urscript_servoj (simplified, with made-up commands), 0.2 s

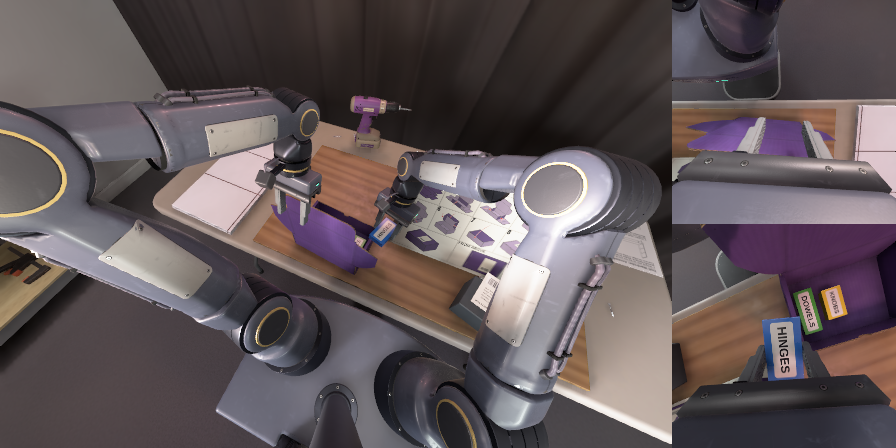R joints -28 51 0 88 -7 61 55, 423 30 149, -25 9 -97, 34 94 0, 49. L joints -10 -1 -1 115 -19 85 10, 281 240 309, -26 3 -97, 12 99 0, 52. Torso joints 502. Base. Camera 36 28 761, 48 20 -85, 39 -92 0
right: servoj([-0.4838, 0.8945, -0.0052, 1.5276, -0.1202, 1.0641, 0.9521])
right: rq_move(142)
left: servoj([-0.1739, -0.0134, -0.0171, 2.0073, -0.3233, 1.4866, 0.1691])
left: rq_move(134)
set_torso([0.502])
set_base([0.000, 0.000, 0.0000])

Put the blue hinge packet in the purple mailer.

right: servoj([-0.5769, 1.0002, 0.0212, 1.4027, -0.1123, 1.1018, 0.9954])
right: rq_move(145)
left: servoj([-0.1608, -0.0446, -0.0291, 2.0843, -0.3352, 1.4362, 0.1624])
set_base([0.000, 0.000, 0.0001])
